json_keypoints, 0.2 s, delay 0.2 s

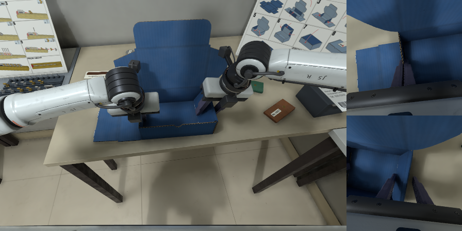R 501 -116 831, 23 19 -95, 13 -98 -17, 51. L 483 107 818, 37 3 -93, 9 -100 0, 3. Base. Head 0 54. Camera 142 0 1297, 59 0 -81, 0 -100 0
{"right": {"points": [474.1, -139.4, 945.6, 496.4, -81.7, 836.8, 505.8, -150.8, 825.1]}, "left": {"points": [439.0, 102.7, 930.0, 484.1, 95.6, 818.5, 482.0, 118.0, 818.5]}, "base": [0.0, 0.0, 0.000], "head": [-0.001, 0.941]}

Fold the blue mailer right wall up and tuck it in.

{"right": {"points": [472.7, -125.3, 942.1, 498.7, -86.9, 826.0, 505.6, -156.9, 825.7]}, "left": {"points": [439.5, 102.9, 924.5, 484.0, 98.0, 812.6, 482.1, 117.9, 812.8]}, "base": [0.1, 0.0, 0.000]}
